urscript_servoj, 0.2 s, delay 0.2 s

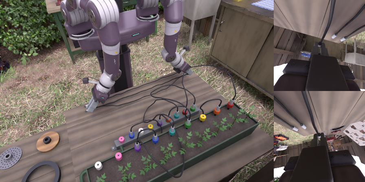R joints -13 55 32 106 -95 42 27, 327 -278 75, 4 -67 -74, 100 -4 9, 11. L joints -3 37 64 84 -96 43 15, 327 325 74, 4 68 -73, -100 -3 -9, 11. Torso joints 865. Base. Camera 920 -247 706, -66 25 -70, 42 91 -6
servoj([-0.2351, 0.9651, 0.5527, 1.8557, -1.6532, 0.7311, 0.4798]) # right
rq_move(224) # right
servoj([-0.0592, 0.6413, 1.1153, 1.4737, -1.6736, 0.7520, 0.2675]) # left
rq_move(224) # left
set_torso([0.865])
set_base([0.000, 0.000, 0.0000])

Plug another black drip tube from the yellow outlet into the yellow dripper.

servoj([-0.2037, 0.5530, 0.6044, 2.1100, -1.7919, 0.6015, 0.6698]) # right
rq_move(255) # right
servoj([-0.0279, 0.1568, 1.2006, 1.7504, -1.7993, 0.6140, 0.4833]) # left
rq_move(255) # left
set_torso([0.875])
